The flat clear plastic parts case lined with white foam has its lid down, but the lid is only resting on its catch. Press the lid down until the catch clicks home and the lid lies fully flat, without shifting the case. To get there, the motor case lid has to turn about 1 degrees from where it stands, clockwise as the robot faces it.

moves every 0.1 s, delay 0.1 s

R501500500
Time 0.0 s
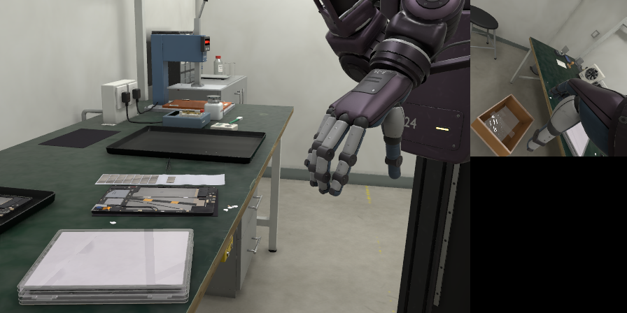C516 R535542368500600500417500444081t513490603i518589604m503590605r489590602l476588586e520462427

Rt506503501i500503499m500501500
Rt531522501i501508497m500508499r500503499
Rt548548489i503520488m500521494r499511496l498504498
Rt541569472i504526481m500528489r497523487l495508494
Rt508573461i504523481m500524486r496525483l492513489
Rt487551470i502513487m500517487l492512488
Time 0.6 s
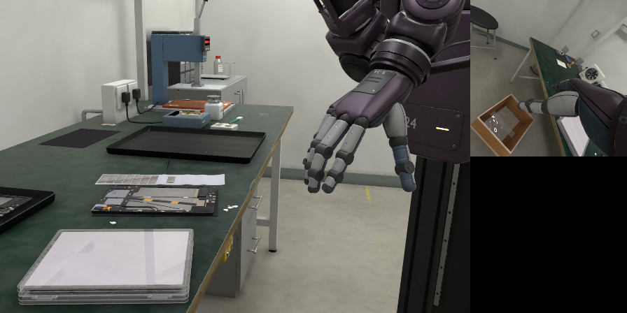C516 R535542368500600500417500444062t563534594i520606595m503611600r488602597l474591584e520462427

Ri501504496m501508493l495506494
Rt490508496i499500500m500502499r500503497l498502498
Rt496496504i494480515m500477514r500493506l499499500
Rt494483510i492452522m499438514r502458518l502480511
Rt486471509i494435515m501418483r505424500l509446507
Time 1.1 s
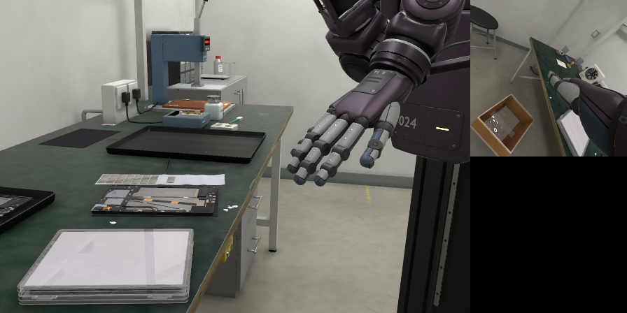C516 R535542368500600500417500444014t548582568i518605596m503611599r486614589l467599577e520462427

Rt476464500i498449504m502439460r506428466l513437481
Rt477470494i500473498m502474463r503460458l510458463
Rt485481495i501490498l506486472
Rt492490498i500496499l502499490
Rt498497499r500500495l501500496
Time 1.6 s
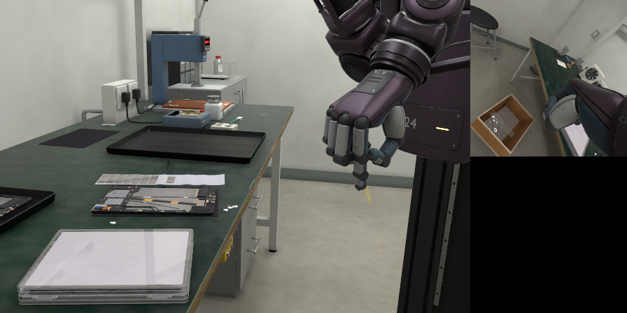C516 R535542368500600500417500444000t522541569i514545606m505536564r491534560l481532555e520462427

R495501503499499502500t498498499i500496499m500500499
R487504509498497504500
R476507517496496505500i500498499
R467510524496495505500
R458513529496495506500
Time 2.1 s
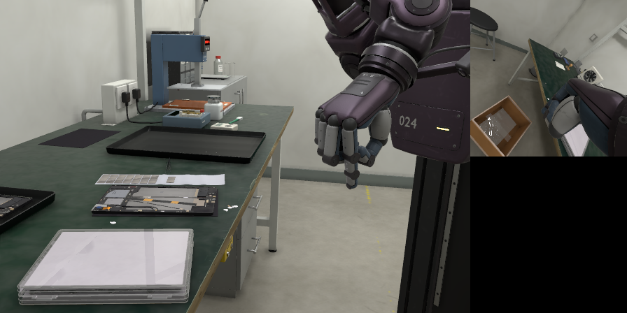C516 R531543371496600497419496442000t518537568i514540605m505536562r491534555l482532551e517462430

R453515532496495506500e460520540
R451516533495495506500i500501500e459525546
R451517534495495506500e462527551
R451518534495495506500i500501500e469528555
R452518533496495506500i500501500e469539563
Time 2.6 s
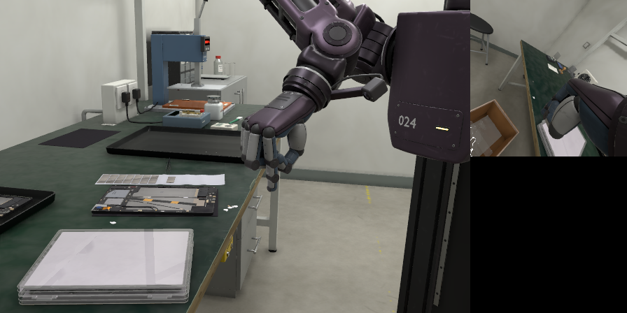C516 R508550385488599489425484436000t518537568i515538604m505536562r491534555l482532551e500471450

R452518533496496506500i499502501e471552572
R451519533495496506500e479560577
R451519533495496506500i500501501e491560577
R451520533495495506500i500501500e503557573
R451520533496495504500e512551566
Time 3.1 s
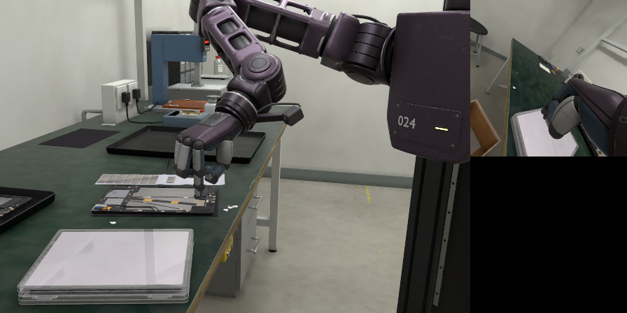C516 R482560401480596479433471432000t518537568i515539604m505536562r491534555l482532551e489499489

R451521533498495503500e516541552
R453520531499496501500e516532540
R457519528499496501500e513523528
R463518524499495500500e510518519
R469515520500495500500
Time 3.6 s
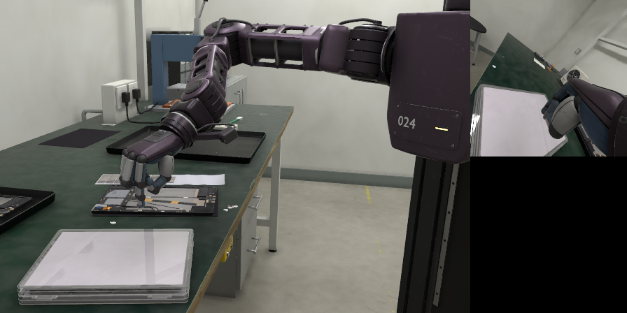C516 R462569415479595476438468428000t518537568i515540604m505536562r491534555l482532551e494512505

R475512516500496500500
R482507512
R490505507
hold
hold
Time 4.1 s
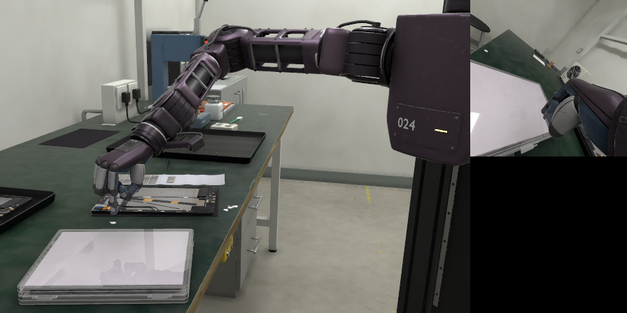C516 R451574422480595474442467425000t518537568i515540604m505536562r491534555l482532551e496514508

hold
R501499499
hold
R500503500
R498509503
R497516504
R498520504e503520502
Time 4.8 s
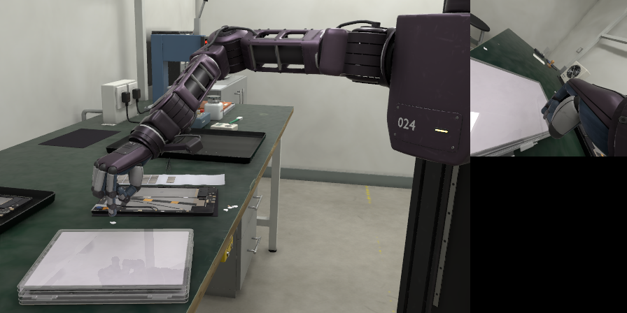C516 R450576422480595474442467425000t518537568i515540604m505536562r491534555l482532551e496515508

R500520502
R500516501
R500511499
R501509499
R501508500e502510501
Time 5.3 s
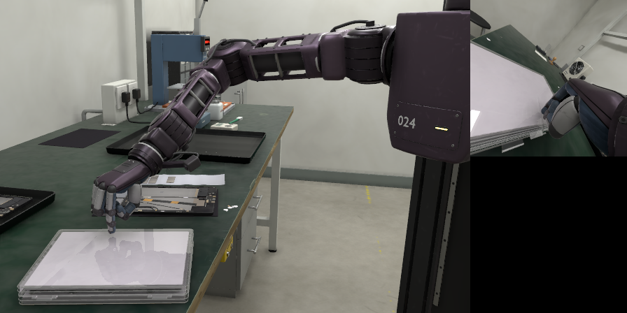C516 R449584423480595474442468425000t518537568i515540604m505536562r491534555l482532551e496522507

R501508500
R501508500i499503501
hold
hold
hold
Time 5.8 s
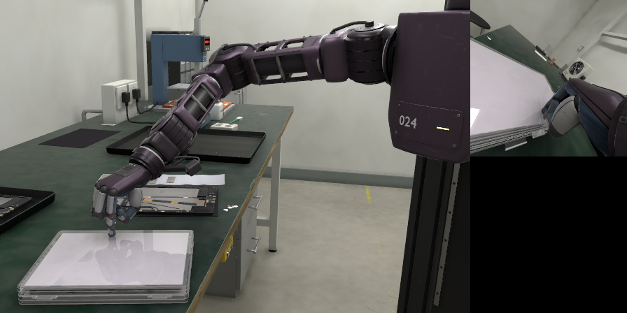C516 R449585423480594473442466425000t518537568i514540604m505536562r491534555l482532551e497524508

R500499499
R500489500e502496504
R502473503i500502501
R507458507i500498500
R513451513
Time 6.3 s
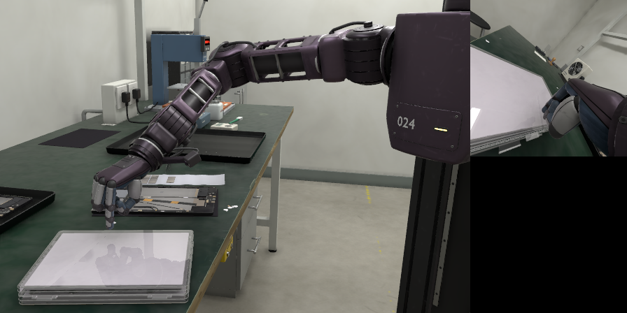C516 R449579424480595474442467425000t518537568i514543605m505536562r491534555l482532551e497523509

R516453517
R516463518
R514473516
R509485510
hold
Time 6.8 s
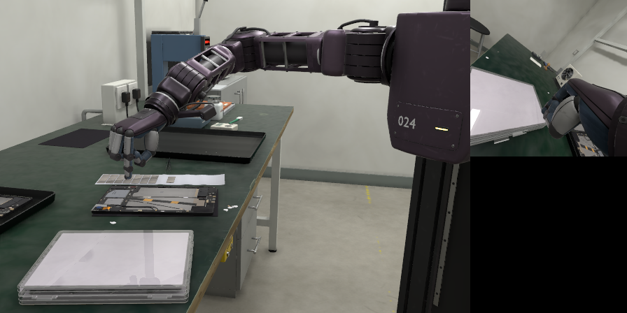C516 R456561432480594474442467425000t518537568i514540605m505536562r491534555l482532551e506515521

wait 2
R501500499
hold
Rt499500506i499507502m500500503r500500501
Rt498493524i499523504m499503517r500499511l500499504
Rt496472535i501536502m498521536r499509533l500501521
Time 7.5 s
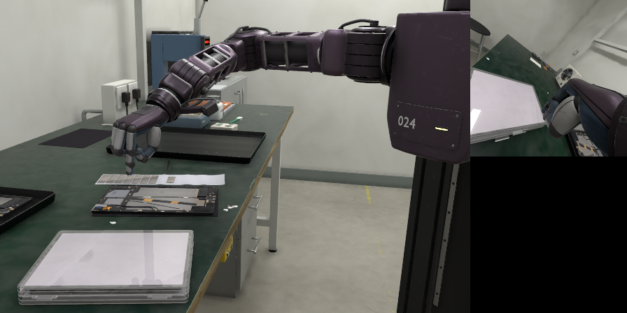C516 R456561432480595474442467425000t517537572i514545606m505536565r491533556l482532551e506515521

Rt496457528i503535499m499541537r498539545l497521538
Rt497462511i504526496m499548522r498554533l493549532
Rt499477500i503515497m500528508r500540512l495549513
Rm500516500r500519499l498533496
Rt500496499r500510498l501513494
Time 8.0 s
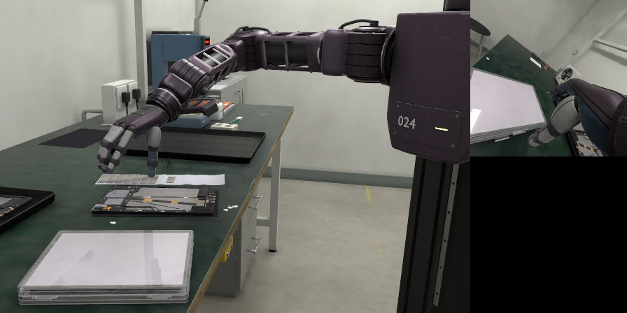C516 R456561432480595474442467425081t513491604i518588605m503585606r490584603l476581589e506515521

hold
Ri500501500l500504498
Rr500501500
hold
hold
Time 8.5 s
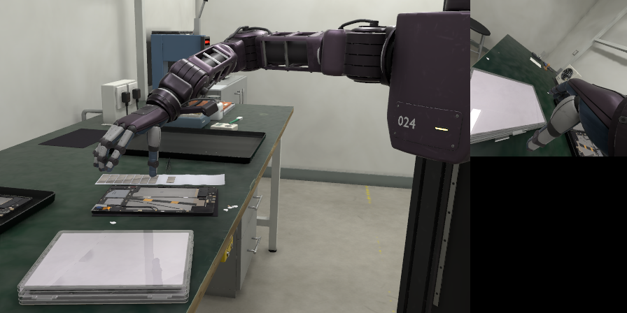C516 R456561432480595474442467425081t513489603i518589604m503589605r489591602l476588586e506515521

hold
hold
hold
hold
hold
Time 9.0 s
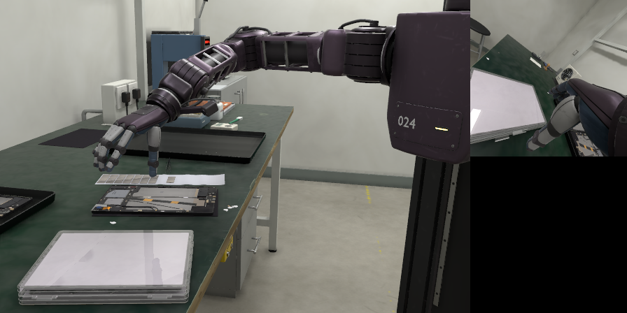C516 R456561432480595474442467425081t513489603i518589604m503589605r489590602l476588586e506515521

hold
hold
hold
hold
hold
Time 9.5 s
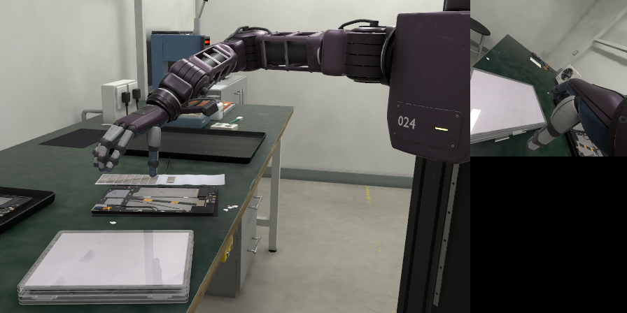C516 R456561432480595474442467425081t513489603i518589604m503589605r489590602l476588586e506515521

done
